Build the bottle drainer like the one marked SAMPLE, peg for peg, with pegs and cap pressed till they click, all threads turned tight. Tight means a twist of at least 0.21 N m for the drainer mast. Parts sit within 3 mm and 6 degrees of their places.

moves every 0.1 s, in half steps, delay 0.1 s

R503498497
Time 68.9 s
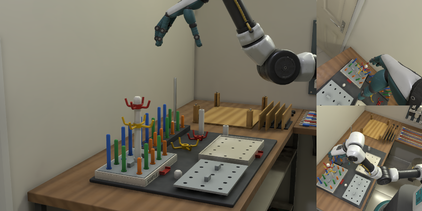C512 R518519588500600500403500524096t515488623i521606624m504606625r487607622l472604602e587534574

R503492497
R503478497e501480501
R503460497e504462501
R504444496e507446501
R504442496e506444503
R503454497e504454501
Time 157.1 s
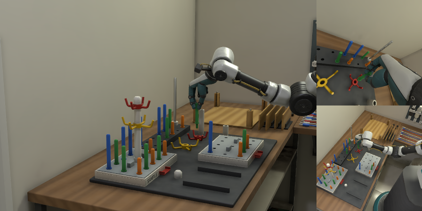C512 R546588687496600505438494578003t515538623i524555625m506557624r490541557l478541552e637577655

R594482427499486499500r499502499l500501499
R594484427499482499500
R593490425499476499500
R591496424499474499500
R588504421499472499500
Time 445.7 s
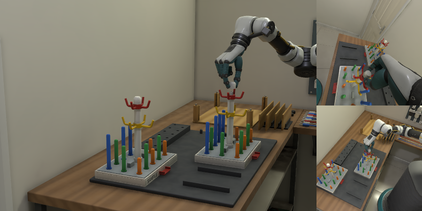C512 R566560646506599487419497441009t515531624i515564625m506545564r490543556l478542551e647548699

hold
hold
R503500497502500507500
R504502496502500513500
R506502497502500510500
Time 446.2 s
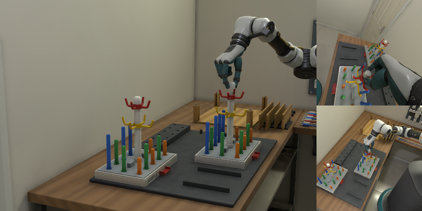C512 R566560646503599488419495441009t515531624i515564625m506545564r490543556l478542551e649546701

hold
R501502496
R497508494
R498512496
R498514496
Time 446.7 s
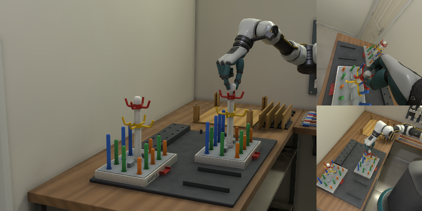C512 R566562646500599488419493441009t515531624i515564625m506545564r490543556l478542551e650546702

hold
hold
R500498497
hold
hold
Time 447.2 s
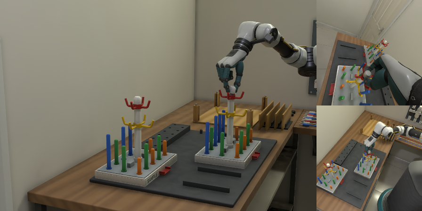C512 R566564646500599488419493441009t515531624i515564625m506545564r490543556l478542551e651547701

R500500497
R500502497
R501502496
hold
hold
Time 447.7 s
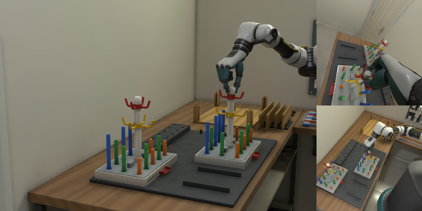C512 R566564646500599488419493441009t515531624i515564625m506545564r490543556l478542551e651547701

Rt501508498i501491498
Rt501507498i501492498
Rt501503499i501496499
Rt501500500i501500500
R500496497t500498500i500502500
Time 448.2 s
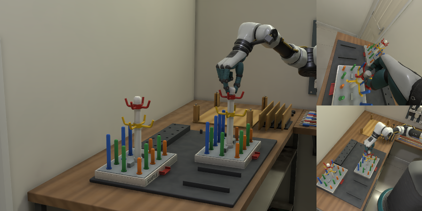C512 R566564646500599488419493441009t514531624i515565625m506545564r490543556l478542551e651548701

Rt501496500i500504500
Rt501491500i500507500m500499503r500499502l500499501
Ri500506500m500499506r500498504l500499504
Rt500495500i500503500m500499507r500499503l500499503
Rm500500506r500499506l501499505
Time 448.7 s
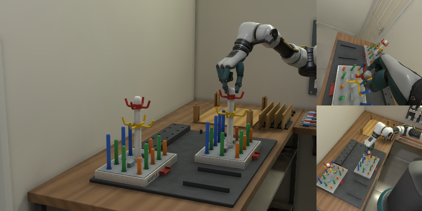C512 R566564646500599488419493441021t515522624i515572625m506544568r490541559l478540554e651547701

R500488497m500500504
R500470497m500500503r500499505l501499504
R496460493501500501500r500500502l500500502
R485462486503500500500r500500502l500500502
R477474481506500500500l500500501
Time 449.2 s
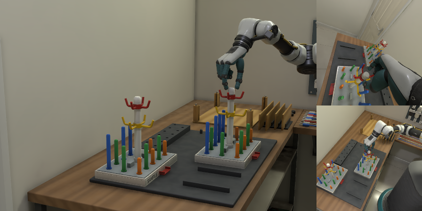C512 R566559646500599488419493441022t515521624i515572625m506543574r490540565l479539559e647548699

R471486475507500498500
R477494478506500497500
R488496486
R498498496
hold
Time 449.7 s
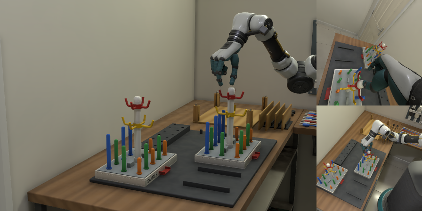C512 R561557642501600492419496441022t515521624i515572625m506543574r490541566l479539560e636560684

hold
hold
hold
R500508494
R497520494
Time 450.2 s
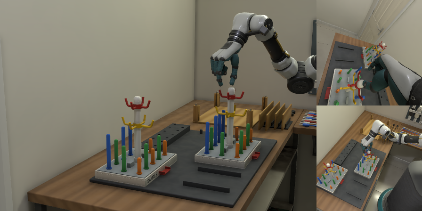C512 R561557642501600492419496441022t515521624i515572625m506543574r490541566l479539560e637560684

R498526496
R500524497
R500532497
R499538499
R497538497t501498502
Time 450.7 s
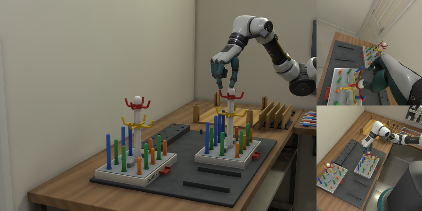C512 R561559642500600493419496441020t514523623i515572625m506543574r490541566l479539560e637562682

R494532497499500499500
R494506495
R494482495t501495503
R496478493t500494502
R501480496t500498500
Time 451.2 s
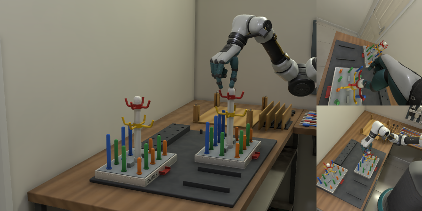C512 R560558642502600493419498441023t515520625i515572625m506543574r490541566l479539560e635561682

R504490496t500501499
hold
hold
hold
R494482503500498500500t500494500i500507501
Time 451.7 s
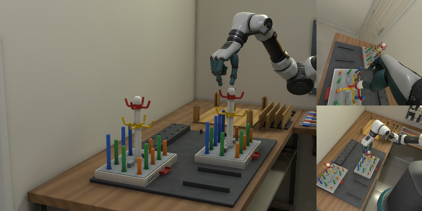C512 R561557641501600492419496441022t516521625i515572625m506543574r490541566l479539560e635561683

R485464507500496500500t500482500i500519501
R464448524t500481500i500519500
R443446537500502500500i500513499
R425454550500506500500
R418466555501506501500
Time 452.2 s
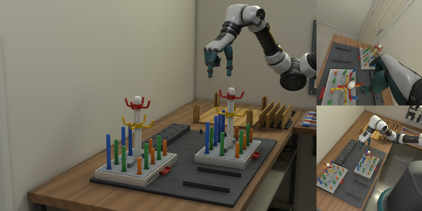C512 R552548648501600492419496441051t515502625i515592625m506543574r490541566l479539560e624554679

R432478549501502501500
R453484535501498501500
R478490518
hold
hold
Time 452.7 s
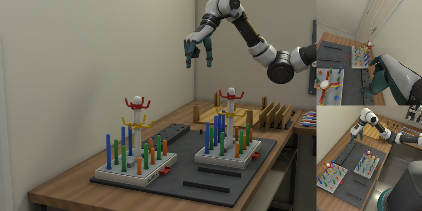C512 R538544657501600492419497441053t515501625i515593625m506543574r490541566l479539560e616548674

R503496497
R501496499500500500500
hold
hold
hold
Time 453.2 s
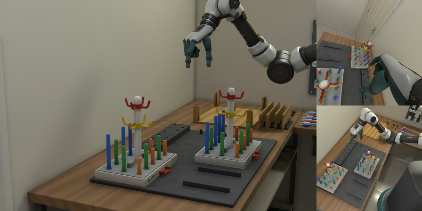C512 R538544657501600492419497441053t515501625i515593625m506543574r490541566l479539560e616548674

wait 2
R504496498
hold
R504496498
R504496498
hold
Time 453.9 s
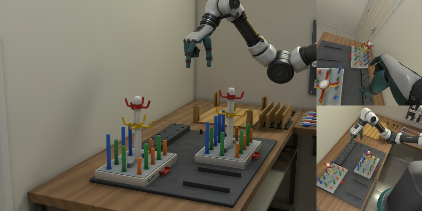C512 R539544657501600492419496441053t515501625i515593625m506543574r490541566l479539560e616548674

hold
hold
hold
hold
hold
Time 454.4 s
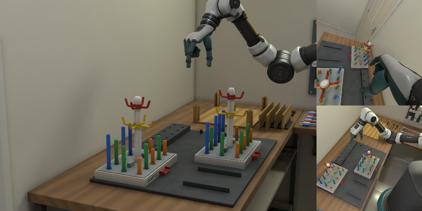C512 R539544657501600492419496441053t515501625i515593625m506543574r490541566l479539560e616548674

hold
hold
hold
hold
hold
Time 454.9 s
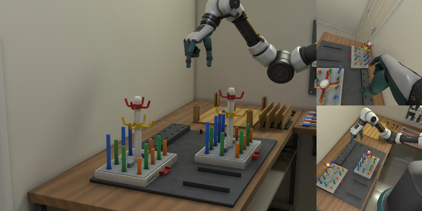C512 R539544657501600492419496441053t515501625i515593625m506543574r490541566l479539560e616548674

done
